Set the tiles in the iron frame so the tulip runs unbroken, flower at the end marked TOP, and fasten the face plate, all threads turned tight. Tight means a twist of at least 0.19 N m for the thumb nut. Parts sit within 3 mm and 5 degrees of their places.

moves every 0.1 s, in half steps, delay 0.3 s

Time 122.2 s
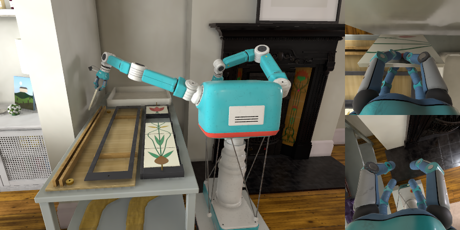C521 R586602663509586551560536429041t500473623i528500623m500527623r472500623e651536635 L377590611459591495429472564012t500512623i512500622m500487622r486500622e451555565

L577484503
L564486504
L547490503
L526494500
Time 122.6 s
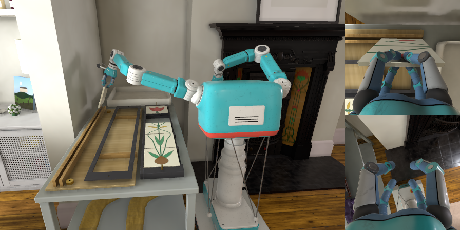C521 R586602663509586551560536429041t500473623i528500623m500527623r472500623e651536635 L391586613459591496429471564012t500512622i512500622m500486622r486500622e450557556

hold
hold
hold
hold
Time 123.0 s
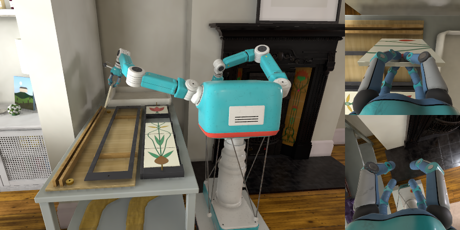C521 R586602663509586551560536429041t500473623i528500623m500527623r472500623e651536635 L400586613459591496429471564012t500512622i512500622m500487622r486500622e449559552

L503494499499500502500
L501492498i482501489m501518489r518501489
Li482501489m501518489r518501489
Li482501489m501518489r518501489
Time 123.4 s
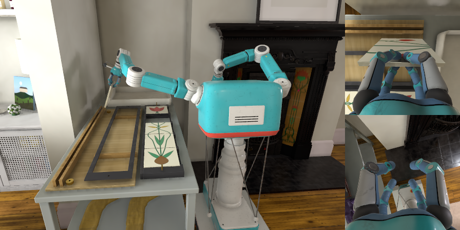C521 R586602663509586551560536429041t500473623i528500623m500527623r472500623e651536635 L399586613459591495429471564012t500512622i512500622m500486622r486500622e449559552

Li482501489m502518489r518501489
Li482501489m502518490r518501490
R505496498 L506494501t500483489i478501485m502523486r523501486
R524490500 L525496507502504501500t500474481i467501472m501534472r534501473
R547484503 L548496519502508501500t500471476i463501465m501538465r538501465
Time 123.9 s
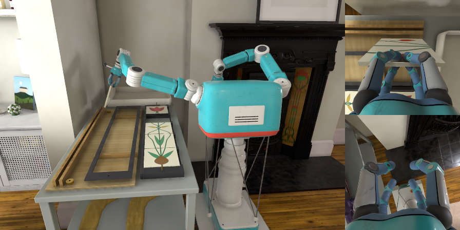C521 R586602663509586551560536429041t500473623i528500623m500527623r472500623e651536635 L399585613459591495429471564012t500512622i512500622m500487622r486500622e449559553

R574478506 L576494531503512503500i463501465m501538464r538501465
R597472508 L598494541505516504500i463501464m501538463r538501464
R612468510 L612494544505518504500i463501465m501539464
R616466509e616492470 L617496547505520504500t501472477i463501465m501539464r538501464
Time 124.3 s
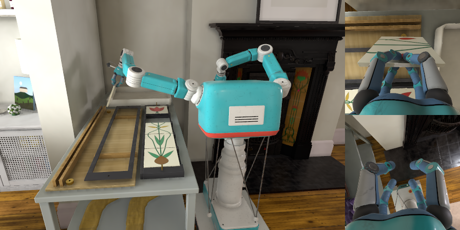C521 R593600664508586551560536429041t500473623i528500623m500527623r472500623e656535635 L406586617458591498432470567010t500510622i512500621m500487622r486500622e449559552

R612468510e611496461 L618496550505520504500t501472477i463501464m502539463r538501464
R603470508e601504459 L618496550505520504500t501472477i463501464m502539463r538501464
R585476506e579508465 L618496550504520506500t501472477i463501464m502539463r538501464
R559482504 L618496550504518506500t501472477i463501465m502539463r538501464e517458551
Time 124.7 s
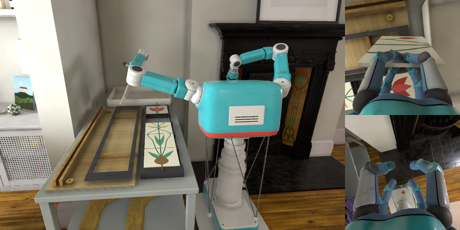C521 R616594666508586551560536429041t500473623i528500623m500527623r472500623e679533631 L430586627456589507443466575010t500510621i512500621m500487623r486500622e450558553

R530488500 L615496551504518506500t501472477i463501465m502539463r538501464e524450559
L615494551506520507500t501472477i463501465m502539463r538501464e531450564
R501496498 L616498549504520506500t501472477i463501465m502539463r538501464e537452571
L616496549504518506500t501472477i463501465m502539463r538501464e545452577
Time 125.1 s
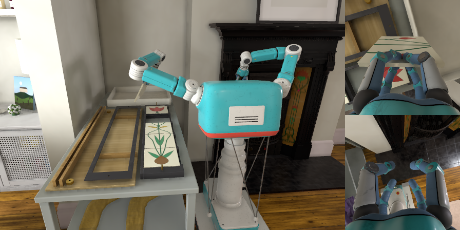C521 R633590668508586550560536429041t500473623i528500623m500527623r472500623e697534623 L456586639454587516456462581010t500510621i512500621m500487623r486500622e452551563

L618494550506518507500t501472477i463501465m502539463r538501464e554454581
L618496550505518509500t501473477i463501465m502539463r538501464e562460582
L615496551505520509500t501473477i463501465m502539463r538501464e572464580
L615496551505520509500t501473477i463501465m502539463r538501464e579470578
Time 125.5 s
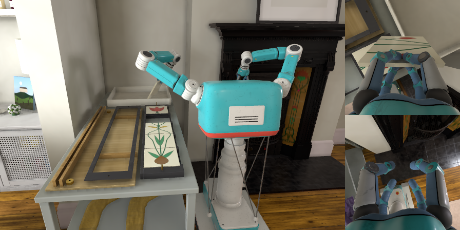C521 R633589668509586550560536429041t500473623i528500623m500527623r472500623e698534623 L482586651452584525469457585010t500510621i512500621m500487623r486500622e460540578

L618494550505518509500t501473477i463501464m502539463r538501464e585474574
L619496548505518509500t501473477i463501464m502539463r538501464e592482573
L616496549504518511500t501473477i463501464m502539463r538501464e597488567
L615496551504518511500t501473477i463501464m502539463r538501464e602494560
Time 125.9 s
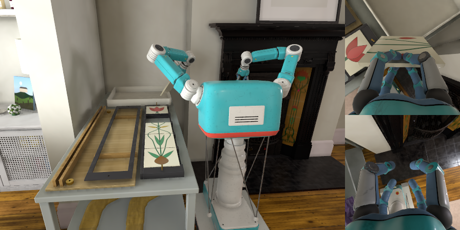C521 R633590668509586550560536429041t500473623i528500623m500527623r472500623e698534623 L507587663452580535485453587010t500510621i512500621m500487623r486500622e475533596

L618496550506518511500t501473477i463501464m502539463r538501464e605502555
L616496549506518511500t501473477i463501464m502539463r538501464e606508547
L611496546504516511500t501473477i463501464m502539463r538501464e605514539
L603496543505514509500t501473477i463501464m502539463r538501464e598518530
